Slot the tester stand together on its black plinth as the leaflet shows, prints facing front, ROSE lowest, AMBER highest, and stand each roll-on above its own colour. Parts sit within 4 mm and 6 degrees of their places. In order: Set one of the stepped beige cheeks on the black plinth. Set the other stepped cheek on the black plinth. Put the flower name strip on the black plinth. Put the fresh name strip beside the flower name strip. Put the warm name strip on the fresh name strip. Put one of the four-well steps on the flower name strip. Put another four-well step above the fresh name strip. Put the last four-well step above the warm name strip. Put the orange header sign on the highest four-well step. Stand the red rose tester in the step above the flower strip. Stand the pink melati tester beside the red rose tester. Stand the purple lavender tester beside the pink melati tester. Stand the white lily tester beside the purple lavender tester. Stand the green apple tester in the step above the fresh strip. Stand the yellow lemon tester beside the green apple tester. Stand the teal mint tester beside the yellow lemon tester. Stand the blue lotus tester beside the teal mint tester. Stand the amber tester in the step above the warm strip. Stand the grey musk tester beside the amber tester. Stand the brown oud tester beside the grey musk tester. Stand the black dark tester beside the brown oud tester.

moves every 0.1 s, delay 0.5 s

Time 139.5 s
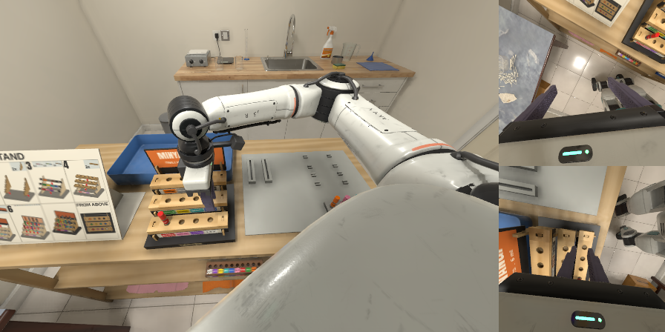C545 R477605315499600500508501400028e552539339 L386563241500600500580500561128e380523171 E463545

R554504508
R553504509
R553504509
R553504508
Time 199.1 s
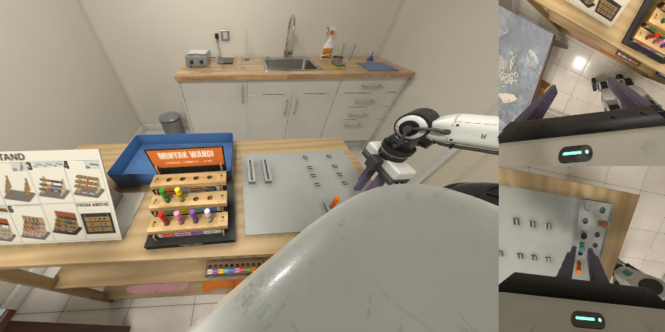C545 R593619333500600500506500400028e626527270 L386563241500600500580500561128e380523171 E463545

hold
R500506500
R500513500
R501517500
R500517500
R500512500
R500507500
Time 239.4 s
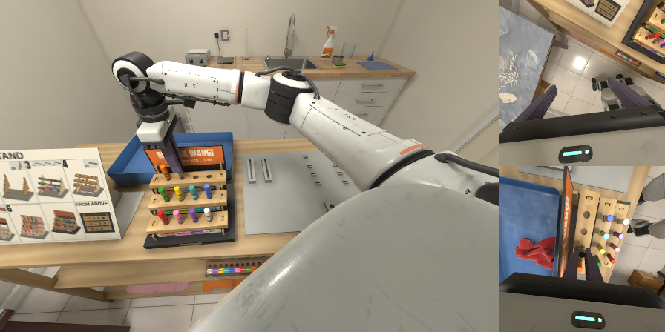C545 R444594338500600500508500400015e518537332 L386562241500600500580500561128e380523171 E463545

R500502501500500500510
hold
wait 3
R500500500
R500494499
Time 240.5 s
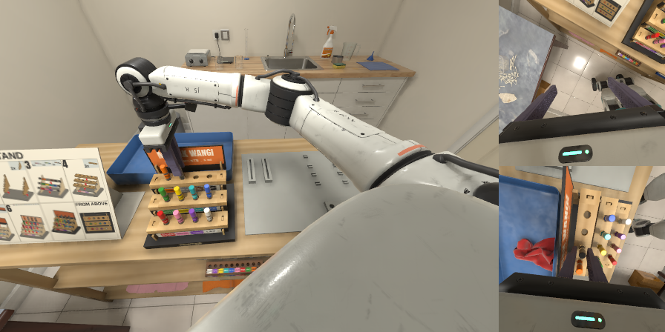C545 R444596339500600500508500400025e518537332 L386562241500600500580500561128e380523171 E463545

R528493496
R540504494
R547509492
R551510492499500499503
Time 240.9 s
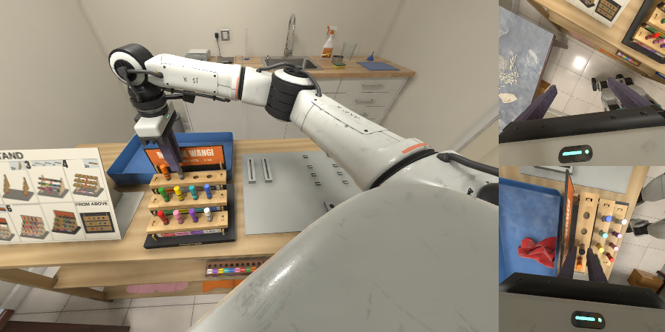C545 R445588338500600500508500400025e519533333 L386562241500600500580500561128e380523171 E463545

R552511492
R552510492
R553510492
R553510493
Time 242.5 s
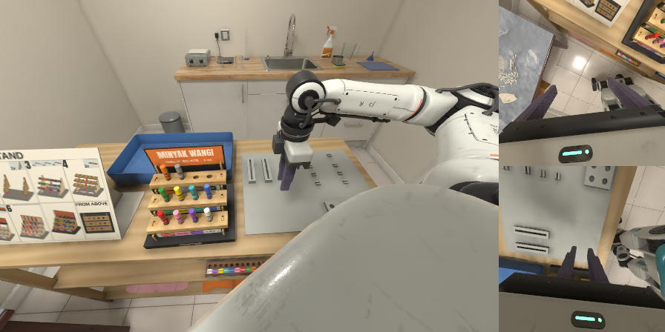C545 R529600328500600500508500400028e604538317 L386562241500600500580500561128e380523171 E463545

R552509496e519492444
R552509497e513492447
R553509498e508494452
R553508498e504495457
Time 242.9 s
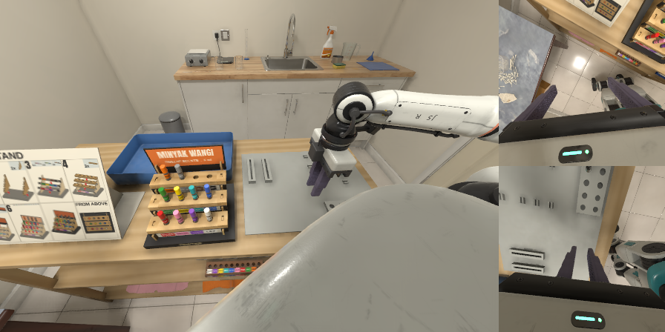C545 R552604326500600500508500400028e621534294 L386562241500600500580500561128e380523171 E463545

R552507497e501496462
R552507497e499496468
R552505498500501499500e498498475
R548505499e498498481
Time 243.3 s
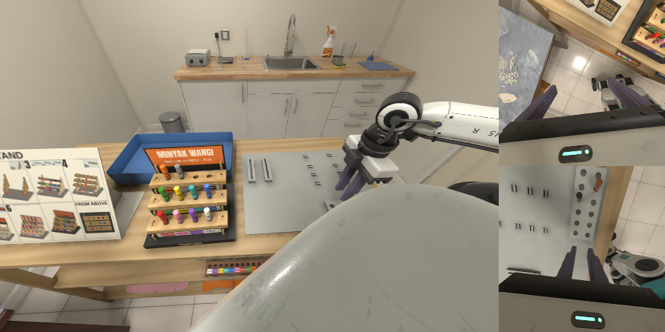C545 R576608324500600500508500400028e627531270 L386562241500600500580500561128e380523171 E463545

R540507499e499502486
R528511499e500504492
R515516500e500502501
R505514500
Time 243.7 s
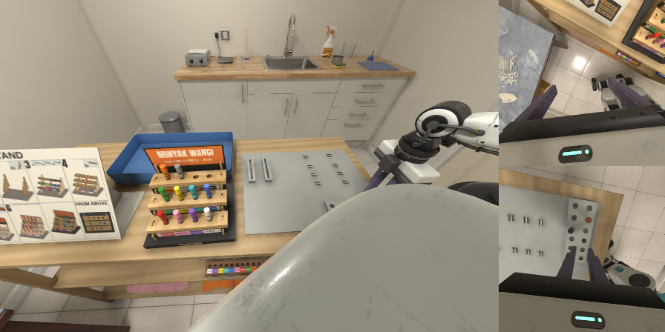C545 R599611323500600500507500400028e627530255 L386562241500600500580500561128e380523171 E463545

R501507500500500500500
hold
hold
hold
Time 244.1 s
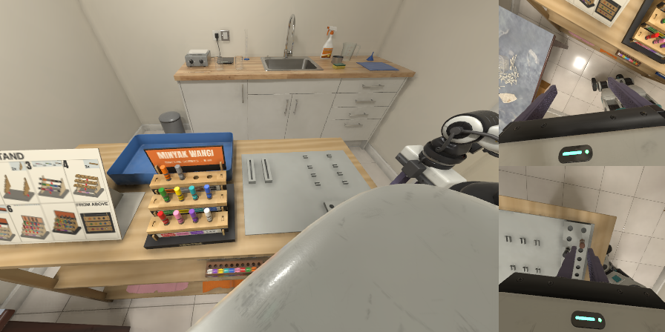C545 R611616323500600500507500400028e627531252 L386562241500600500580500561128e380523171 E463545

hold
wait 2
R500507500
R500513500
R500517501
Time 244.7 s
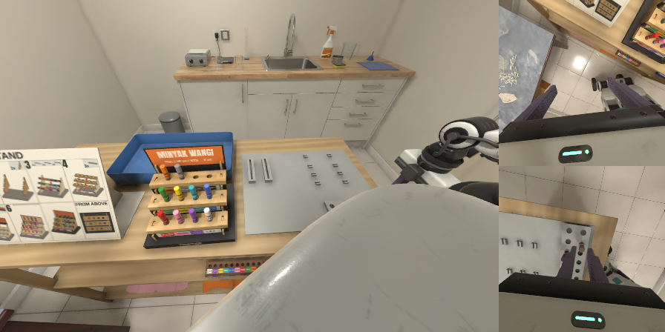C545 R612618323500600500507500400028e627531252 L386562241500600500580500561128e380523171 E463545

R500517500
R500513500
R500507500
hold
hold
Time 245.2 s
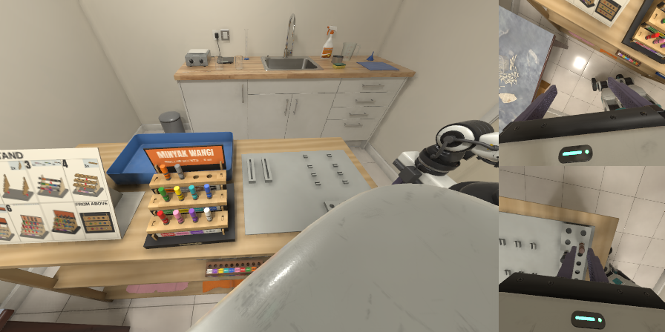C545 R612621323500600500507500400028e627532253 L386562241500600500580500561128e380523171 E463545

R500500500500500500472
hold
hold
hold
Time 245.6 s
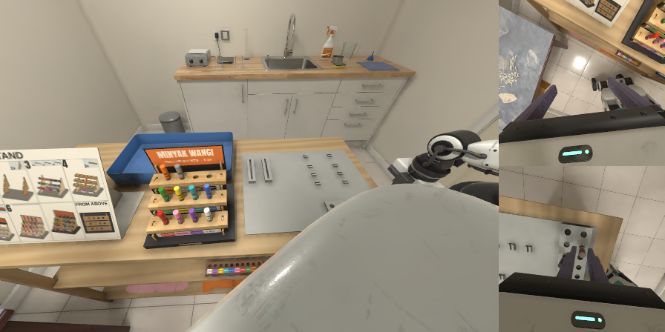C545 R612626323500600500507500400028e627532254 L386562241500600500580500561128e380523171 E463545

R500499500
R500491500e500501495
R499481499e499499494
R495475500e499496495
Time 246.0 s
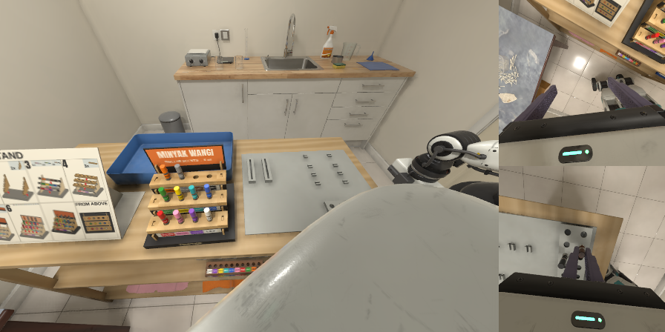C545 R612626323500600500507500400015e627532254 L386562241500600500580500561128e380523171 E463545

R488474500
R473480501
R460489502
R452493502e501501523
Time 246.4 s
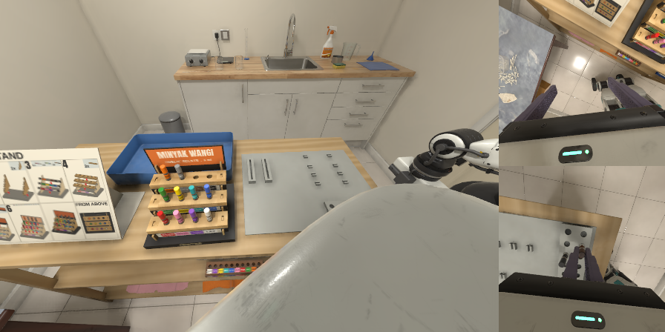C545 R611622323500600500507500400015e627532253 L386562241500600500580500561128e380523171 E463545

R448492503e502504526
R447490503e501505531
R448489503e498503538
R448488504e496505543
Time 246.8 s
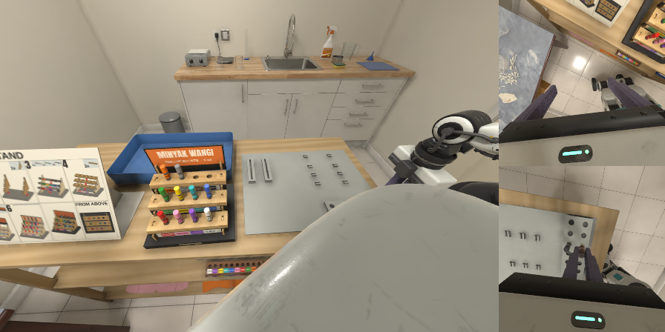C545 R600613323500600500507500400015e627530255 L386562241500600500580500561128e380523171 E463545

R448488504e492508548
R448487504500499501500
R449488504
R448488504
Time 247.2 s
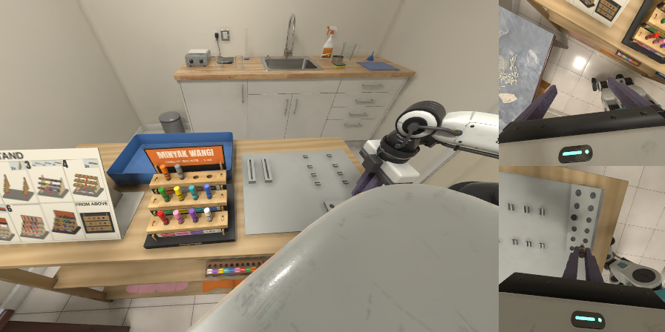C545 R578609325501600500507500400015e627531269 L386562241500600500580500561128e380523171 E463545

R448487505
R449487506500500500500
R449488506
R448488505
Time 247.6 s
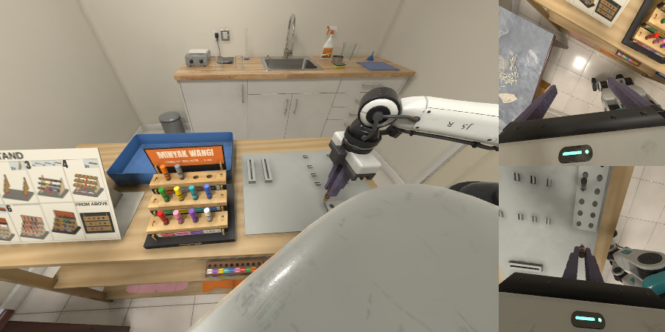C545 R555604326500600500508500400015e621534292 L386562241500600500580500561128e380523171 E463545

R448487506
R449487506e451500535
R449487507e450496530
R448488507
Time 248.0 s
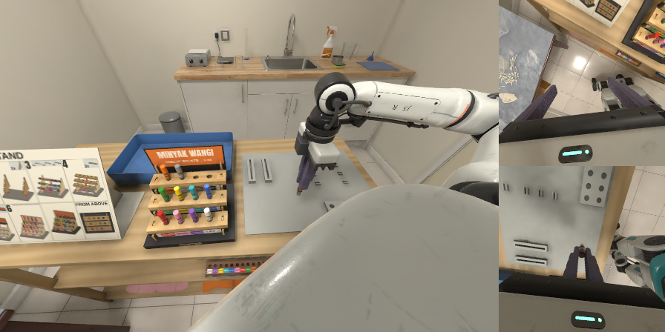C545 R532598328501600500508500400015e605538316 L386562241500600500580500561128e380523171 E463545

R449488507500499501500
R449488507
R448489508
R448492508
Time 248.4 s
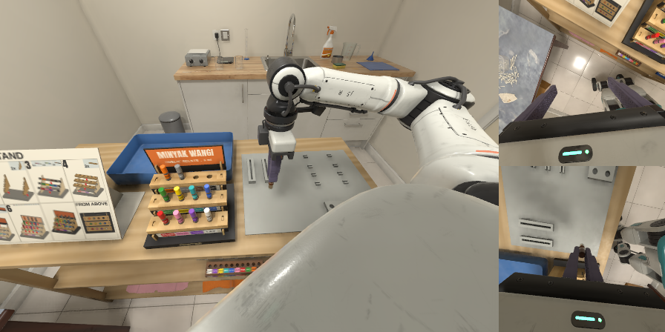C545 R509592331501600500508500400015e583538332 L386562241500600500580500561128e380523171 E463545

R448495509
R448496510
R450496509
R458499508
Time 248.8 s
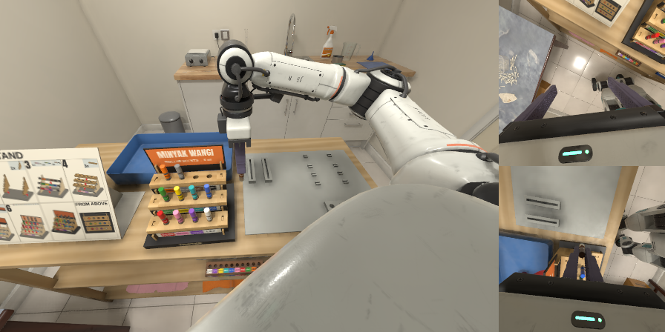C545 R487587334501600499508499400015e559536339 L386562241500600500580500561128e380523171 E463545

R468503507
R481510505
R492515503
R498512501
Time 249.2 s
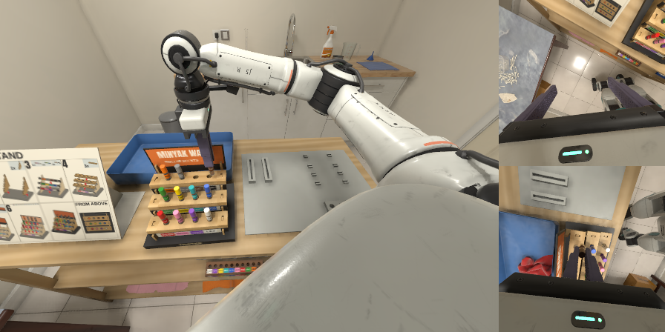C545 R464585338501600499508499400015e537534338 L386562241500600500580500561128e380523171 E463545

R500505501
hold
hold
R500500500
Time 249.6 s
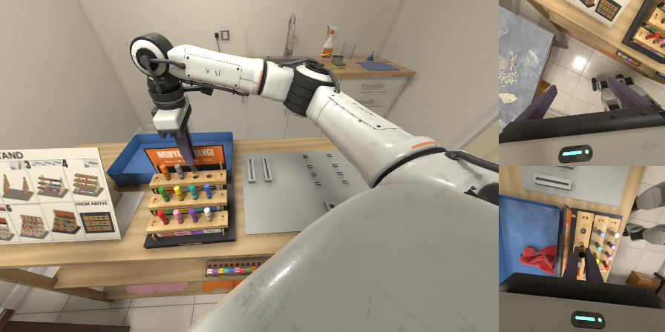C545 R455589339500600500508500400015e528535336 L386562241500600500580500561128e380523171 E463545

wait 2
R500501500
R500503500
R500505500
R500505500
R500505499
R500506499
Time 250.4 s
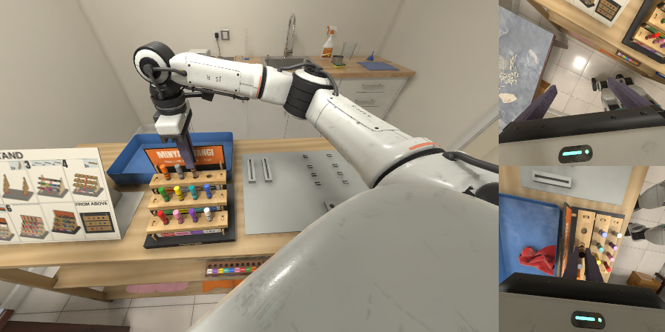C545 R455590340500600500508500400015e528536336 L386562241500600500580500561128e380523171 E463545

R500506500
R500506500
R500505500
R501505500
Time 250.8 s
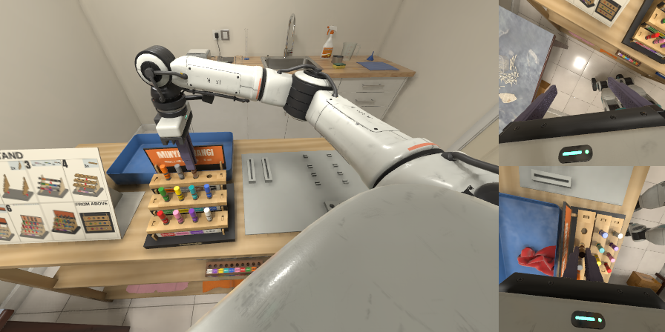C545 R455592340500600500508500400015e529537336 L386562241500600500580500561128e380523171 E463545

R501504500
R500502500
hold
hold
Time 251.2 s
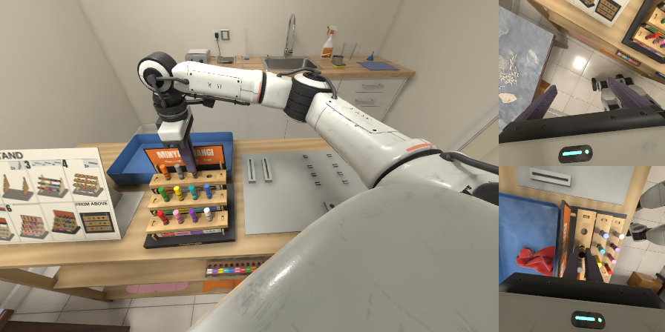C545 R455595339500600500508500400015e529538336 L386562241500600500580500561128e380523171 E463545

R500500500
hold
hold
hold
R500500500500500500510
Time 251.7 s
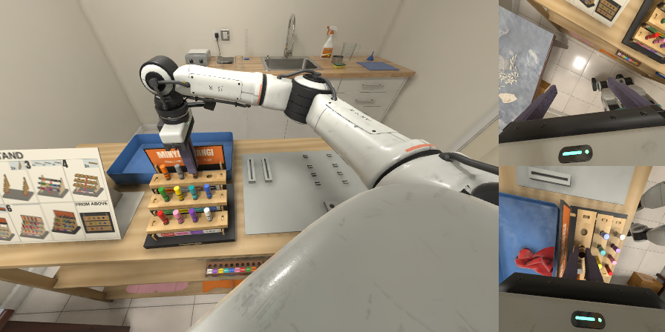C545 R455595339500600500508500400015e529538336 L386562241500600500580500561128e380523171 E463545

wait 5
R500497500
R500489500
R501481500
R505475499
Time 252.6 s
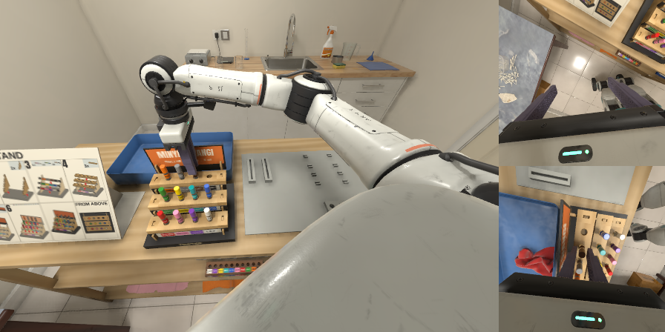C545 R455595339500600500508500400025e529538336 L386562241500600500580500561128e380523171 E463545

R513478497
R527490496
R540501494
R548507494
R552509494500500499503
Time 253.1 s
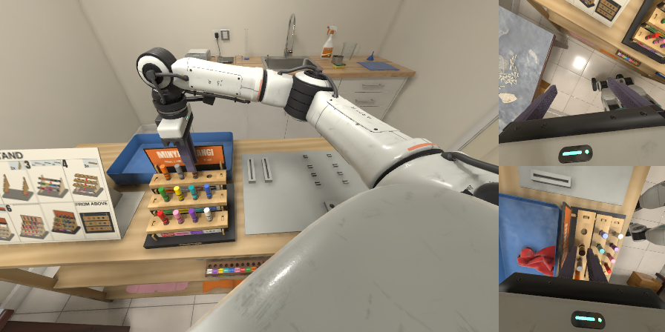C545 R455590339500600500508500400025e530535336 L386562241500600500580500561128e380523171 E463545

R553510494
R553511495
R553511496
R553511496
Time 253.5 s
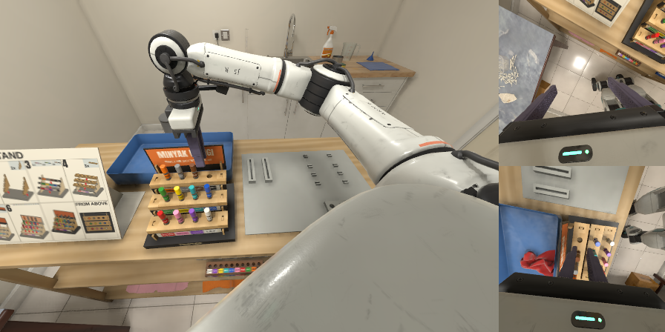C545 R468586337499600500508500400025e545536339 L386562241500600500580500561128e380523171 E463545

R553512497
R553512498
R553512498
R552511498499501500500
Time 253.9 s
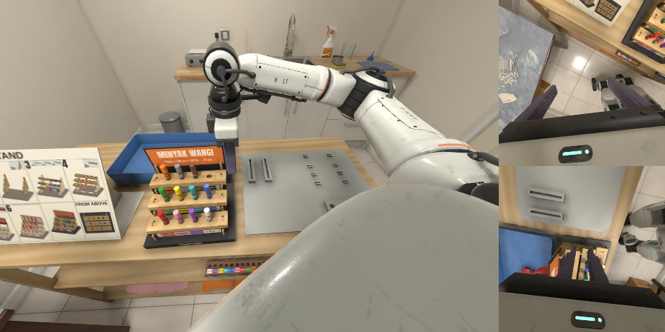C545 R491590335500600501509501400028e568539337 L386562241500600500580500561128e380523171 E463545

R552511498
R553511498
R553512499
R552511499500500499500
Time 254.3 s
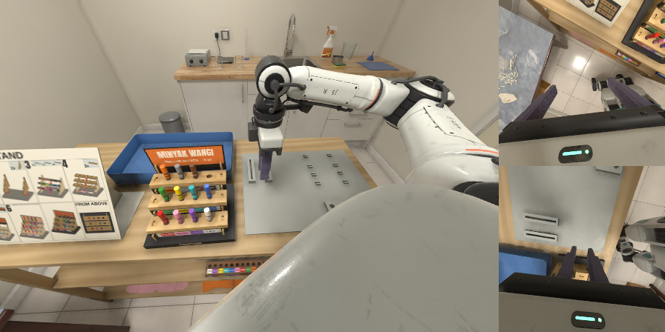C545 R515595334500600501509501400028e592540327 L386562241500600500580500561128e380523171 E463545

R552511499e529492453
R553511500e524492452
R552511500e519493454
R553510500
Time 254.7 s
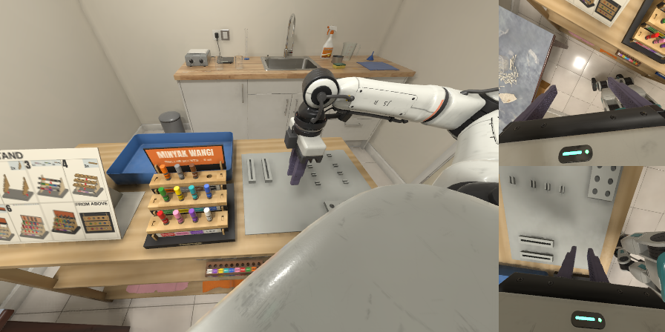C545 R538600333499600500508500400028e612536308 L386562241500600500580500561128e380523171 E463545

R553509501
R553509500
R553508500500501499500e505497468
R550507500e503499474
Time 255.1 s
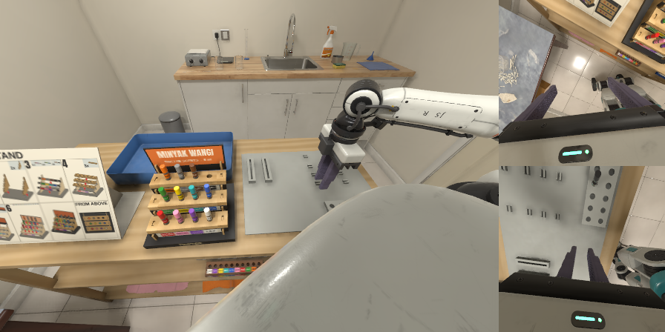C545 R561605333500600500508500400028e623532287 L386561241500600500580500561128e380522171 E463545

R542509500e502499480
R532512500
R518515501
R507515501
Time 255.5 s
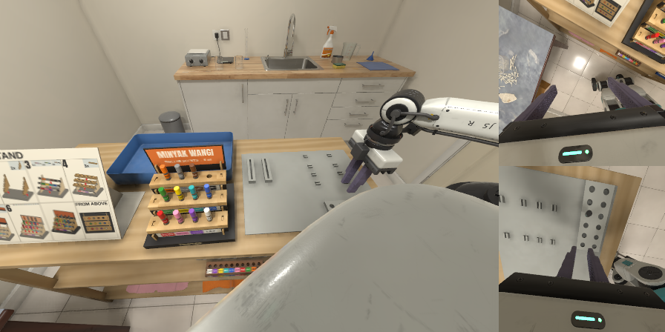C545 R584610333500600500507500400028e627530271 L386562241500600500580500561128e380523171 E463545

R502509500
R500503500
hold
hold
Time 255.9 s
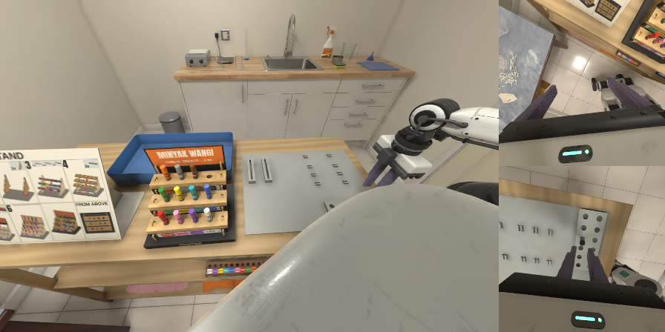C545 R601615334500600500507500400028e627530265 L386562241500600500580500561128e380523171 E463545

hold
hold
hold
R500507500
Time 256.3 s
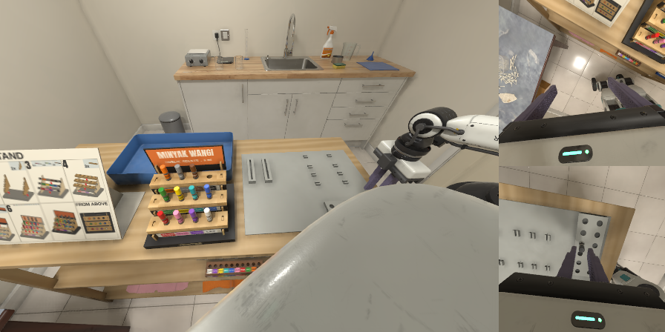C545 R602618334500600500507500400028e627530266 L386562241500600500580500561128e380523171 E463545

R500513500
R500517500500500501500
R500517500e500505504
R500512500e500505503
R500507500
hold
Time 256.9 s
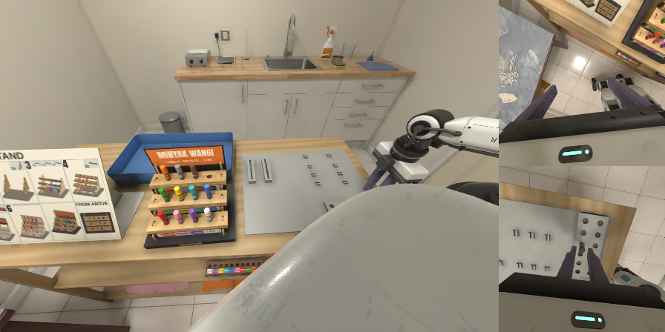C545 R602621334500600500507500400028e627530267 L386562241500600500580500561128e380523171 E463545

hold
R500500500500500500472
hold
hold
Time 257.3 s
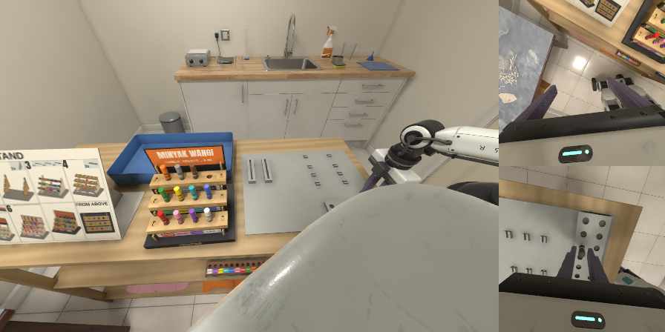C545 R602626334500600500507500400028e627532268 L386562241500600500580500561128e380523171 E463545

hold
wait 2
R500498500
R500490500
R499481500
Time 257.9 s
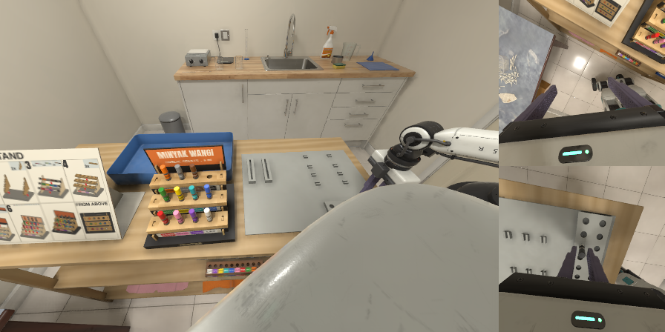C545 R602627334500600500507500400015e627532268 L386562241500600500580500561128e380523171 E463545

R494474500
R487471500e500499497
R472477501e500502506
R458484502
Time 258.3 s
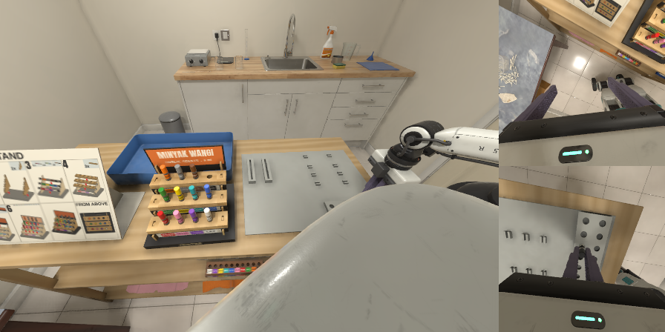C545 R602625334500600500507500400015e627531268 L386562241500600500580500561128e380523171 E463545

R451487503
R449488503
R448488503
R447488503e490510540
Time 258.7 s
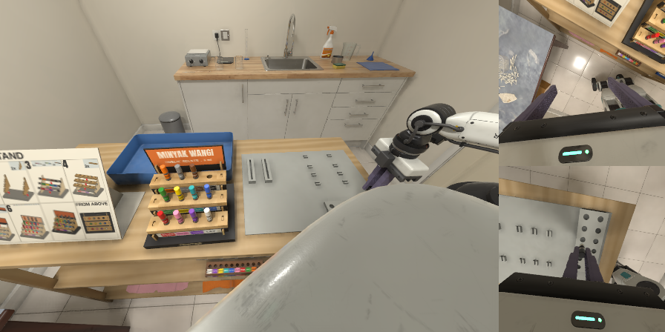C545 R595613334499600500507500400015e627530267 L386562241500600500580500561128e380523171 E463545

R447488503500499500500
R448487503
R448487502
R448488503
